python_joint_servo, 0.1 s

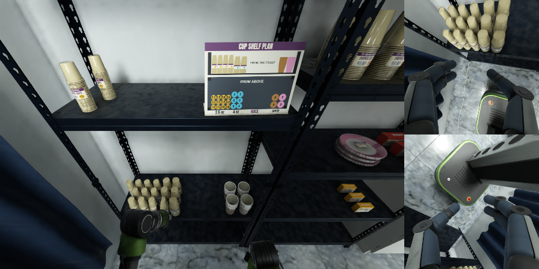R joints -5 -29 125 -6 -89 -141, 224 -176 742, -44 29 -85, -69 50 52, 44, tips 0 -31 145, 12 30 147, -12 30 146. L joints -4 -17 136 18 -91 90, 439 211 879, 47 34 -82, 11 -94 -33, 56, tips 0 37 145, 12 -36 147, -12 -36 146. Torso joints 579. Base. Head 0 38. Camera 117 -1 1597, 79 0 -62, 0 -100 0
right.servo_j([-0.082, -0.513, 2.176, -0.108, -1.560, -2.453])
right.gripper.move(0.044)
right.move_thumb(0.000, -0.031, 0.145)
right.move_index(0.012, 0.030, 0.147)
right.move_middle(-0.012, 0.030, 0.146)
left.servo_j([-0.077, -0.288, 2.370, 0.316, -1.583, 1.577])
left.gripper.move(0.056)
left.move_thumb(0.000, 0.037, 0.145)
left.move_index(0.012, -0.036, 0.147)
left.move_middle(-0.012, -0.036, 0.146)
torso.move(0.579)
base.move(0.000, 0.000, 0.000)
head.move(-0.001, 0.663)

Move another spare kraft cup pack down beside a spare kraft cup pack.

right.servo_j([-0.083, -0.512, 2.176, -0.108, -1.560, -2.451])
right.move_thumb(0.000, -0.030, 0.145)
right.move_index(0.012, 0.029, 0.147)
left.servo_j([-0.075, -0.288, 2.369, 0.317, -1.583, 1.576])
left.move_middle(-0.012, -0.036, 0.147)
base.move(-0.017, -0.056, 0.001)
